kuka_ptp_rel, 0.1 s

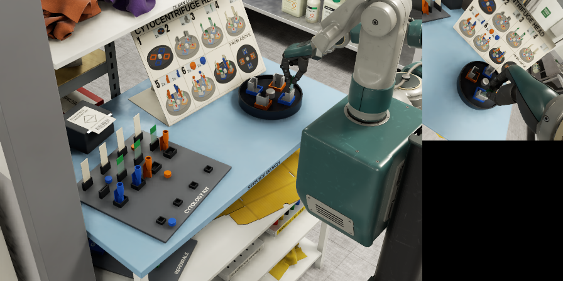R joints 89 91 -102 105 83 -36 5, 495 -417 107, 8 1 -100, 98 19 8, 0, tips 15 39 124, 24 51 126, 6 52 125, -10 42 57, -22 42 52. Torso joints 692. Base. Camera -343 834 1113, 52 -56 -64, -74 -68 0

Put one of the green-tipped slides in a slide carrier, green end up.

PTP_REL {A1 -0.26, A2 -0.11, A3 -0.16, A4 -0.17, A5 -0.05, A6 0.42, A7 -0.03}
GRIP(0.4)
